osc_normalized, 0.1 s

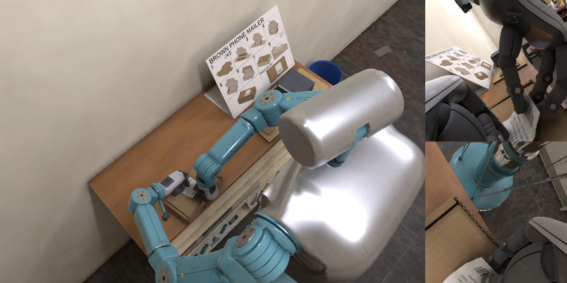R 364 142 84, 62 23 -75, -77 1 -64, 0, tips 15 40 124, 22 53 126, 4 55 125. L 412 150 71, -14 -36 -92, -13 93 -35, 0, tips 21 -44 80, 17 -47 124, 7 -43 74. Base. Camera 1 367 1223, 35 -32 -88, -75 -66 -6

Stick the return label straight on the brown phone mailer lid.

[-0.005, 0.001, 0.008, 0.000, 0.000, 0.000, 0.59, 0.000, -0.044, 0.000, 0.000, 0.051, -0.004, 0.000, 0.032, 0.000, 0.000, 0.000, 0.000, 0.000, 0.000, 0.000, 1.00, 0.000, 0.000, 0.000, 0.000, 0.000, 0.000, 0.000, 0.000, 0.000, 0.000, 0.000, 0.000]
